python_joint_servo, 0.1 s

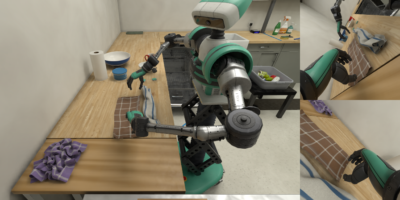R joints 75 57 -92 125 31 -59 67, 460 -102 994, 15 4 -99, 94 29 15, 49, tips 15 15 125, 21 79 125, 4 79 125, -13 79 122, -28 81 109. L joints 18 77 -31 102 132 -51 -102, 436 267 987, 36 -28 -89, -1 95 -30, 50, tips 15 -14 124, 21 -79 125, 4 -79 125, -12 -80 122, -27 -82 109. Torso joints 353. Base. Camera 337 856 1557, 2 -82 -57, -100 -2 -1
right.servo_j([1.311, 0.987, -1.601, 2.178, 0.547, -1.023, 1.174])
right.gripper.move(0.049)
right.move_thumb(0.015, 0.015, 0.125)
right.move_index(0.021, 0.079, 0.125)
right.move_middle(0.004, 0.079, 0.125)
right.move_ring(-0.013, 0.079, 0.122)
right.move_little(-0.028, 0.081, 0.109)
left.servo_j([0.322, 1.342, -0.549, 1.787, 2.305, -0.887, -1.772])
left.gripper.move(0.050)
left.move_thumb(0.015, -0.014, 0.124)
left.move_index(0.021, -0.079, 0.125)
left.move_middle(0.004, -0.079, 0.125)
left.move_ring(-0.012, -0.080, 0.122)
left.move_little(-0.027, -0.082, 0.109)
torso.move(0.353)
base.move(0.000, 0.000, 0.000)

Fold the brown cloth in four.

right.servo_j([1.347, 0.976, -1.612, 2.103, 0.682, -0.894, 0.967])
right.move_index(0.021, 0.078, 0.125)
right.move_middle(0.004, 0.078, 0.125)
right.move_ring(-0.013, 0.080, 0.122)
right.move_little(-0.028, 0.082, 0.109)
left.servo_j([0.366, 1.335, -0.572, 1.808, 2.232, -0.888, -1.678])
left.move_index(0.021, -0.080, 0.125)
left.move_middle(0.004, -0.078, 0.125)
